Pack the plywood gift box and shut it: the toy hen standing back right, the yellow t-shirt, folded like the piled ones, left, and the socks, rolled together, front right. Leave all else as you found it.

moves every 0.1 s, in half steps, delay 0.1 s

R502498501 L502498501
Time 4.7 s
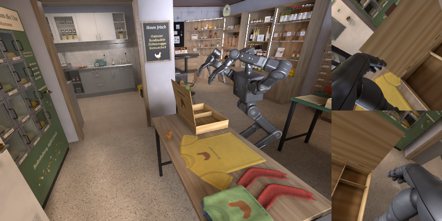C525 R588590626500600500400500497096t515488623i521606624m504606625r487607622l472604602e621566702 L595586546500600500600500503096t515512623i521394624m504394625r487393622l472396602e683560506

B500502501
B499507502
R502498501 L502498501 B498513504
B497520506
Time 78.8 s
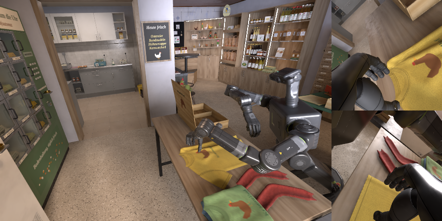C525 R638655469500600501521501402058t515510624i521583625m504583625r487583622l472586609e634613569 L539655438500600500535500406058t515490624i521417625m504417626r487416621l473417611e609638386

R511498475 L512498473
hold
hold
hold
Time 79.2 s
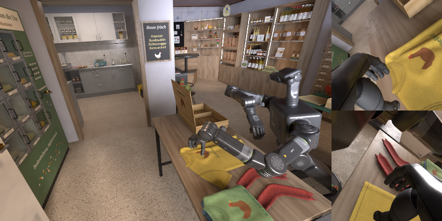C525 R639655465500600500521500402058t515510624i521583625m504583625r487583622l472586609e633612566 L541655434500600500534500406058t515490624i521417625m504417626r487416621l473417611e610639383

hold
hold
hold
R503498503
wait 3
R503512503 L503510500500502500500
R503526503 L503526500
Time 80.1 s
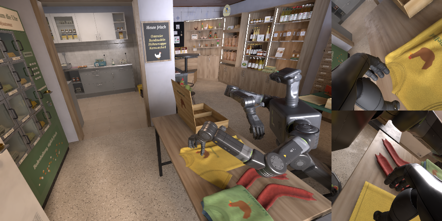C525 R639655466500600500521500402058t515510624i521583625m504583625r487583622l472586609e633613566 L541655434500600500534500406058t515490624i521417625m504417626r487416621l473417611e610639383

R502542504 L501544498
R499550504500498500500 L500550500499502502500e512520489
R500556503 L501554498
R502558504499498502500e497526503 L501554498
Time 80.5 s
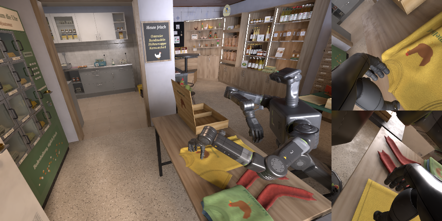C525 R639664466500600500522500402058t515510624i521583625m504583625r487583622l472586609e632618566 L540664434500600500533500406058t515490624i521417625m504417626r487416621l473417611e612643381

R502558504499498502500 L501556498502502501500
R502556504 L501556498
R502556504500498500500 L503556500500504500500
R502554504 L500554500
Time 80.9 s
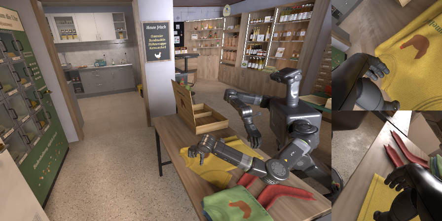C525 R639676466500600500523500403058t515510624i521583625m504583625r487583622l472586609e632624567 L540676433500600500532500405058t515490624i521417625m504417626r487416621l473417611e614648380

R500544503 L502544501
R502532504 L502532501
R503516503 L503514500
hold
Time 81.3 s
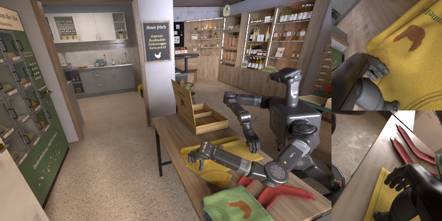C525 R639684467500600500524500403058t515510624i521583625m504583625r487583622l472586609e631629567 L540685433500600500531500405058t515490624i521417625m504417626r487416621l473417611e614651381

hold
hold
L502498501
R502500501 L502500501
R502502501 L502502501
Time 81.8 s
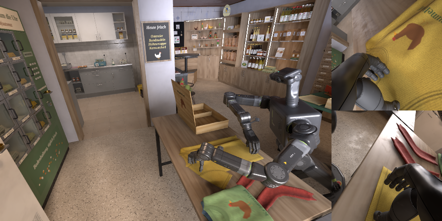C525 R639685467500600500524500403058t515510624i521583625m504583625r487583622l472586609e631629567 L540685433500600500531500405058t515490624i521417625m504417626r487416621l473417611e614651381

R502506501 L503504503
R502506501 L503504503
R502504501 L503504503
R503504500 L502504501
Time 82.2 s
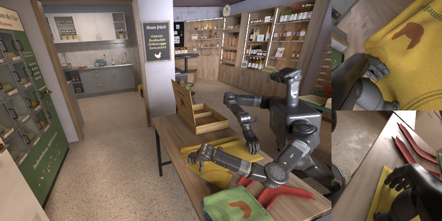C525 R639686467500600500524500403058t515510624i521583625m504583625r487583622l472586609e631630567 L540686433500600500531500405058t515490624i521417625m504417626r487416621l473417611e615652381

R503504500 L503504500
R502506501 L503504500
L503506500
R502504501m500501500
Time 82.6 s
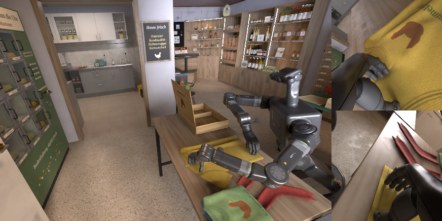C525 R639687467500600500524500403058t515510624i521583625m504583625r487583622l472586609e631630567 L540687433500600500531501405058t515490624i521417625m504417625r487416621l473417611e615652381

hold
Ri501500501
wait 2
Rt499501500m499502501
R502504504t499506500i500496500m500496501r500495500l500494500 L502506501t500495500i500505500m500505500r500505500l499497498
R501504506 L501504506l499497498
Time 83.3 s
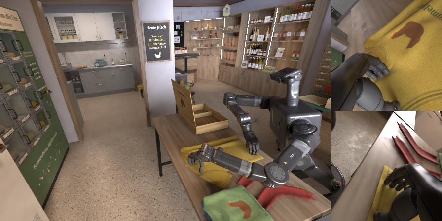C525 R639687467500600499523499403057t515511624i521582626m504583625r487583622l473584609e631630567 L540687433500600501531501405057t515490624i521418625m504417625r487417621l473417611e615652381

R501504508t500505500m500495500r500495499l500495500 L499504507m500505500r500505500l499497498
R499504510t500505500i500495500m500495500r500495499l500495500 L501504508t500495500i500505500m500505500r500505500l499497498
R499504510i500495500m500495500r500495500l500495500 L501504508t500495500i500505500m500505500r500505500l499496498
R499504510t500504500i500495500m500495500r500495500l500495500 L501504508i500505500m500505500r500505500
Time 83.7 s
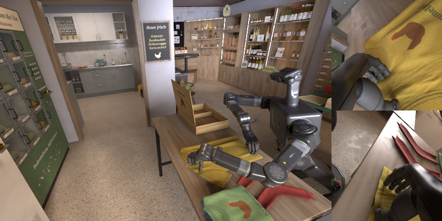C525 R638687468500600499524499403046t515516624i521578626m504577625r487575621l472577609e632631568 L539687434500600500531500405047t515486624i521423625m504424625r487424622l473418611e614652382

R499504510t500504500i500494500m500495500r500495500l500495500 L499504510t500495500i500505500m500505500r500505500l499492498
R499504510t500504500i500494500m500495500r500495500l500495500 L499506510t500495500i500505500m500505500r500505500
R499504510t500504500i500493500m500495500r500495500l500495500 L499506510t500495500i500505500m500505500r500505500
R499504510t500504500i500493500m500495500r500495500l500495500 L501504508t500495500i500505500m500504500r500505500
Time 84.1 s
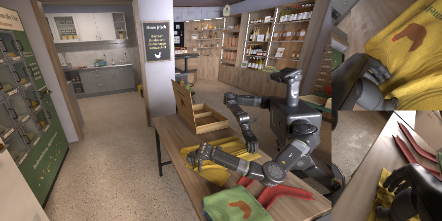C525 R638687469500600499524499403036t515521624i521572626m504571625r487569621l472571609e632631569 L539687436500600500531500405038t515483624i521430625m504430625r487430621l472411609e613652383

R499504510t500504500i500493500m500495500r500495500l500495500 L501506508t500495500i500505500m500504500r500505500
R501504508t500504500i500493499m500495500r500495500l500495500 L501506508500502500500t500495500i500505500m500504500r500505500
R502504510t500504500i500492499m500495500r500495500l500495500 L501506508t500495500i500505500m500504500r500505500
R499504510t500504500i500493500m500495500r500495500l500495500 L501504511t500494500i500505500m500504500r500505500
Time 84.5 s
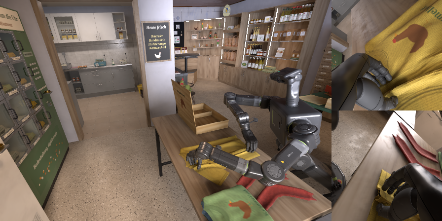C525 R638687470500600499523500403024t515526624i521564625m504565625r487563622l472564609e633631570 L538687437500600500530500405029t515480625i521435625m504435625r488437622l472410609e613652384

R499504510t500504500i500495500m500495500r500495500l500495500 L501506511t500494500i500505500m500504501r500505500
R499504510t500504500i500495500m500495500r500495500l500495500 L501506511t500494500i500505500m500504501r500505500
R499504510t500504500i500494500m500495500r500495500l500495500 L499504510t500493499i500505500m500505500r500505500
R499504510t500504500i500494500m500495500r500495500l501495500 L499504510t500493500i500505500m500505500r500505500
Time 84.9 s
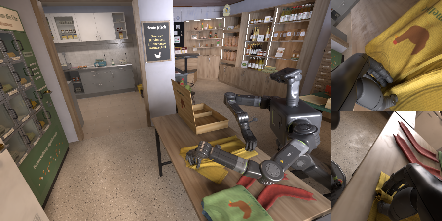C525 R637687471500600499523500403013t516531624i521558626m504559625r487557622l472558609e633631572 L538687439500600500530500405019t515475625i521442625m504441625r488443622l472410609e612652385

R499504510500498500500t499504500i500494500m500495500r500495500l501495500 L499504510t500493500i500505500m500505500r500505500
R502504510t499504500i500493499m500495500r500495500l500495500 L501504508i500505500m500505500r500505500
R501504508t499504500i500493499m500495500r500495500l500495500 L501506511t500493499i500505500m500505500r500505500
R499504510t500505500i500494499m500495500r500495500l500496500 L501506511t500492499i500505499m500505500r500505500
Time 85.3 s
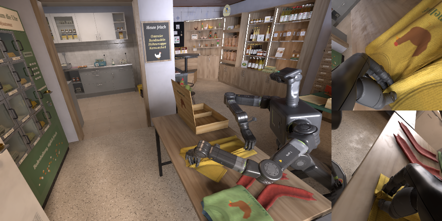C525 R637687472500600499524499403003t515535624i521552626m504553626r487551622l472552609e634632573 L538687441500600500530500405008t515471625i521448626m504447625r488449622l472410609e611652386

R499504510t500505500i500495499m500495500r500496500 L501506508t500494499i500505499m500505500r500504500
Ri500497499m500494499 L501504506t500496499i500501500m500501500
Rt501511497i499492497m500496498l500499500 Lt500487496i500506498m500502498
Rt502520493i499488495m500494497 Lt501478493i499510496m500504497
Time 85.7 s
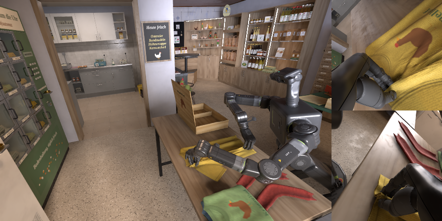C525 R637687473500600499524499403001t515535625i521551626m504551626r487547622l472549609e634632573 L537687442500600500530500405003t516469625i521451625m504450625r488453622l472410609e611652387

Rt503528489i498484493m501492496 Lt502474490i498513494m500506496l501501500
Rt503527489 L503506503m500506497
hold
Ll500501500
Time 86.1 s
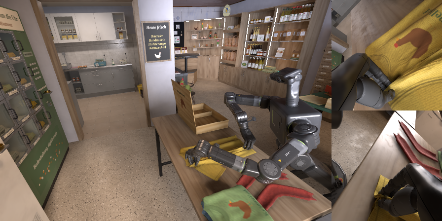C525 R637687473499600499524499403000t515535625i523549625m504552626r487547622l472549609e634631573 L537687442500600500530500405001t514467624i517450625m503451625r488453622l473411609e611652387

Lt503476491
Ll500502500
hold
R505502504 L502504501
R503494505501500498500 L500494503500498500500l500501500
R504482508 L499482504
